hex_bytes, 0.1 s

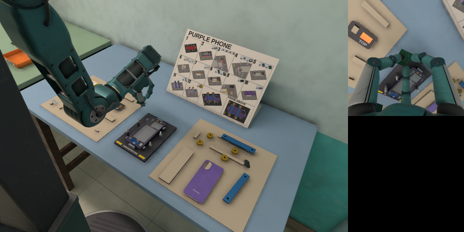R -93 634 776, 14 97 19, 93 -6 -36, 26, tips 0 -21 152, 19 11 152, -18 11 152. Base. Camera 719, 4 68 73, 100 -6 0

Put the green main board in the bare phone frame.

7708467EF7FC75F980EC4800800800800800800800800800800800800
